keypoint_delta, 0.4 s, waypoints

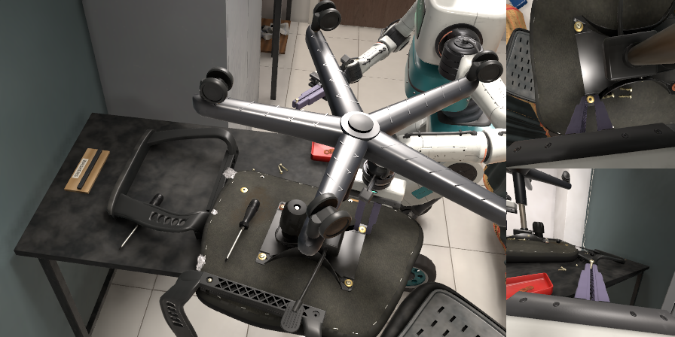R 157 1017 1275, -74 0 -68, -68 0 74, 4. L 286 1004 790, 0 100 0, -94 0 34, 17. Base. Camera 1845, 1 72 70, 100 -2 0

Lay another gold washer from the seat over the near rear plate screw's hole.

R497500464498501502504501495 L500502500497499501505499498
